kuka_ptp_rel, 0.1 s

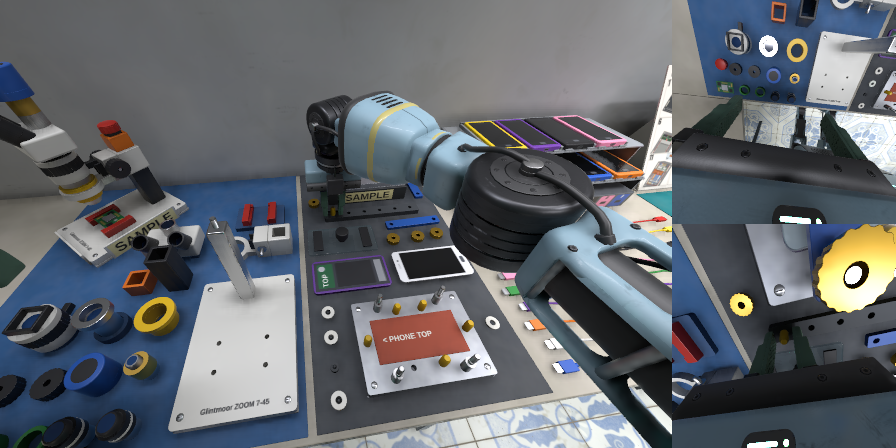R joints 124 -7 -97 32 -83 87 -147, 661 -7 23, 0 1 -100, 11 -99 -1, 25. L joints 159 67 -83 126 126 -112 67, 335 300 264, 1 1 -100, 0 -100 -1, 110. Torso joints 319. Base. Camera 223 -2 414, 71 -2 -71, -3 -100 0

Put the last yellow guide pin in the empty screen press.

R: PTP_REL {A1 -0.05, A2 0.50, A3 0.21, A4 0.67, A5 0.14, A6 -0.29, A7 -0.35}
R: GRIP(0.0)
